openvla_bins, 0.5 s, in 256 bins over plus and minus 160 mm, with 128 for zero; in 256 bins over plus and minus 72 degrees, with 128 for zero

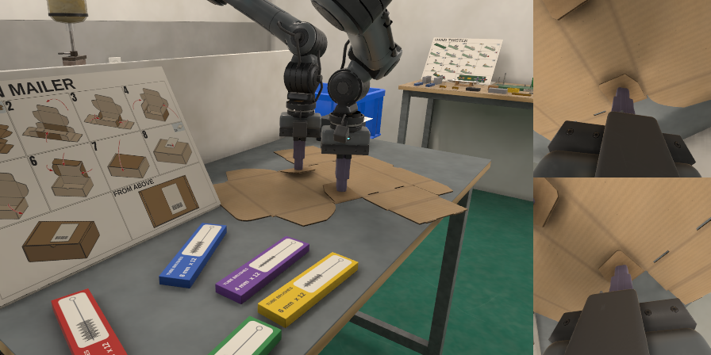R 160 14 917, -1 94 34, 100 4 -8, 0. L 78 -33 1048, -1 94 34, -100 -4 8, 0. Base. Camera 1099, 1 -94 -34

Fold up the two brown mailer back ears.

133 108 112 128 128 128 1 124 108 128 128 128 128 0 128 128 128
